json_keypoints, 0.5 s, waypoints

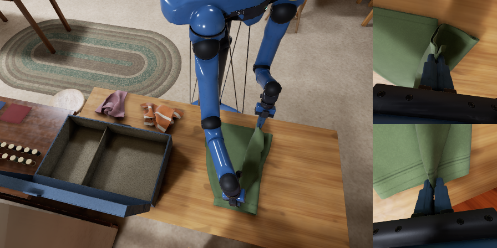R 634 -377 70, 31 17 -94, 65 68 33, 8. L 374 -31 100, 28 -28 -92, 71 70 0, 4. Base. Camera 669 -662 1170, -42 24 -88, 52 85 -1
{"right": {"points": [597.3, -396.5, 182.3, 625.2, -386.2, 65.2, 643.5, -367.0, 74.6]}, "left": {"points": [340.2, 2.3, 210.1, 382.6, -23.0, 100.1, 365.5, -39.9, 100.0]}, "base": [0.0, 0.0, 0.000]}

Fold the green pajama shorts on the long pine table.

{"right": {"points": [599.0, -394.8, 182.1, 627.0, -384.4, 65.1, 644.5, -366.0, 74.0]}, "left": {"points": [341.8, 4.1, 209.6, 384.6, -20.8, 99.5, 366.2, -39.1, 99.5]}, "base": [-8.9, -8.2, 0.000]}
